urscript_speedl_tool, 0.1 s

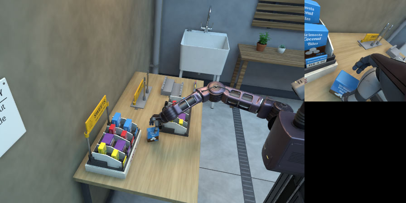R 41 865 949, -23 97 -7, -28 0 96, 54, tips 13 5 105, 20 72 105, 5 72 105, -8 34 55, -18 33 50. Base. Camera 965, 2 58 81, 100 -4 0

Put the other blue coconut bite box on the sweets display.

speedl(in_tool([-0.015, 0.004, 0.067, -0.01, 0.00, 0.05]), a=5)
rq_move(104)
set_thumb([0.000, 0.000, 0.000])
set_index([0.000, -0.023, 0.000])
set_middle([0.000, -0.022, 0.000])
set_ring([0.000, 0.000, 0.000])
set_little([0.000, 0.000, 0.000])
set_base([0.000, 0.000, 0.00])
